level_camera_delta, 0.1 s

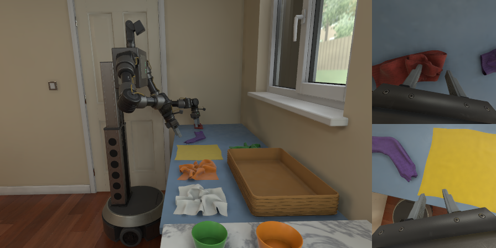R -58 402 1452, 40 90 17, 40 0 -92, 42. L 95 468 1990, 17 98 -12, -34 -6 -94, 58. Base. Camera 1299, 0 22 98, 100 2 0

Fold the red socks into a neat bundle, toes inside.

R500500500 L501500503500500500478 B500500500
